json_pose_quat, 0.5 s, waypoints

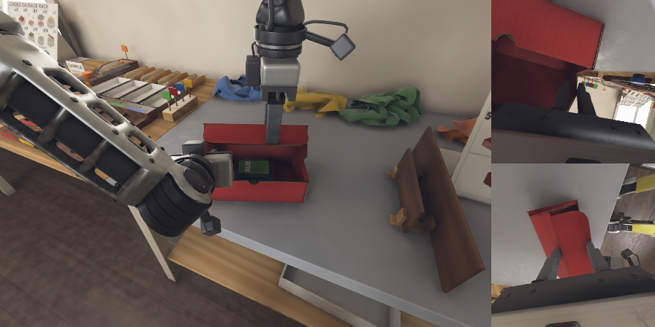R 460 -30 175, 1 0 -100, -100 -1 -1, 50. L 466 93 101, 90 4 -42, -6 100 -4, 16. Base. Head 2 41. Camera 124 3 379, 76 3 -66, 4 -100 0
{"right": {"position": [0.460, -0.030, 0.175], "rotation": [0.002, -0.712, 0.702, -0.002], "gripper": 0.050}, "left": {"position": [0.466, 0.093, 0.101], "rotation": [0.536, -0.038, 0.843, -0.002], "gripper": 0.016}, "base": [0.000, 0.000, 0.000], "head": [0.036, 0.715]}

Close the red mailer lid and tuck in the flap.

{"right": {"rotation": [0.001, -0.712, 0.702, -0.002], "gripper": 0.049}, "left": {"position": [0.435, 0.112, 0.115], "rotation": [0.532, -0.037, 0.846, -0.005]}}
